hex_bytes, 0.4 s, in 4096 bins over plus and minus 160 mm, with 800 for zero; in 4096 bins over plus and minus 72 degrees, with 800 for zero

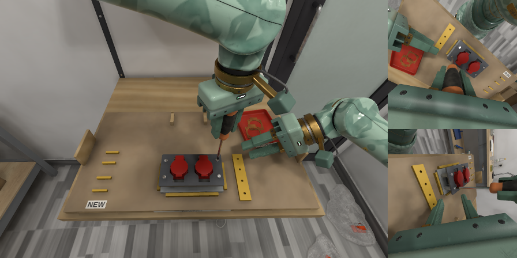R 144 381 250, -82 57 -1, -57 -82 -2, 42. L 65 292 246, -1 100 0, -90 -1 -43, 31. Base. Head 0 50. Camera 500, 0 77 64, 100 0 0

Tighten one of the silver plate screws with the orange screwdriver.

8008008008008008009EC80480485B80A7FDB4EFFD800800800800800
